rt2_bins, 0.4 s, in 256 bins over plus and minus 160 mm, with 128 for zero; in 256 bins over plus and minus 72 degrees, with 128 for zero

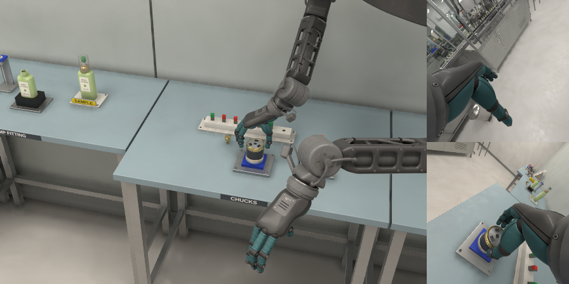R 183 -350 87, 0 -1 -100, 66 -75 1, 67, tips 15 6 125, 21 88 126, 4 88 126, -12 88 121. L 599 95 292, 0 0 -100, -100 0 0, 96, tips 15 12 123, 21 -106 124, 4 -106 125, -13 -107 122. Base. Camera 1210 593 1171, -53 -59 -61, -74 67 0

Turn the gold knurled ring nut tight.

0 127 130 128 128 128 213 79 128 128 128 128 127 128 128 128 128 128 128 128 128 128 128 128 128 128 0 128 128 128 128 128 128 128 128 128 128 128 128 128 128 128
